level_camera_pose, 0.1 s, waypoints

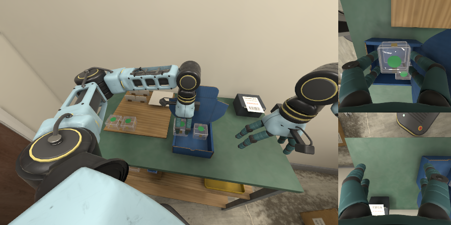R 296 356 200, 0 100 0, -99 0 14, 112, tips 19 -66 131, 19 66 131, -19 66 131, -19 -66 131. L 56 409 317, 0 100 -1, 13 1 99, 57, tips 19 36 131, 19 -37 131, -19 -37 131, -19 37 131. Base. Head 39 47. Camera 521, 0 73 68, 100 0 0
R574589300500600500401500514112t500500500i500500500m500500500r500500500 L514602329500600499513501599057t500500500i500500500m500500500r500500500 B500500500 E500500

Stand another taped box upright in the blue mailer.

R574589300500600500401500515112 L518602329500600500517500599042t500491499i500514498m500514498r500487498 B500501500
